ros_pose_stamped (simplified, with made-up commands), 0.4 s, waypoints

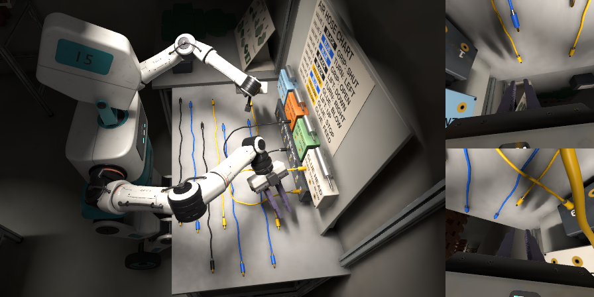R 620 -297 127, 37 -60 -70, 89 44 9, 28. L 605 300 138, 19 68 -71, -98 18 -8, 22. Base. Camera 374 -655 1037, 6 58 -82, 100 -10 0
right_pose: {position: {x: 0.6199, y: -0.2973, z: 0.1267}, orientation: {x: 0.504, y: 0.774, z: -0.164, w: 0.347}}
right_gripper: {position: 0.0283}
left_pose: {position: {x: 0.6049, y: 0.2998, z: 0.1376}, orientation: {x: -0.602, y: 0.701, z: 0.214, w: 0.317}}
left_gripper: {position: 0.0222}
base: {forward: 0.0000, left: 0.0000, turn_left: 0.000}

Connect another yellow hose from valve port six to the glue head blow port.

right_pose: {position: {x: 0.6192, y: -0.2893, z: 0.0635}, orientation: {x: 0.537, y: 0.752, z: -0.220, w: 0.312}}
left_pose: {position: {x: 0.6142, y: 0.3285, z: 0.0654}, orientation: {x: -0.653, y: 0.653, z: 0.269, w: 0.273}}
base: {forward: -0.0001, left: 0.0001, turn_left: 0.000}
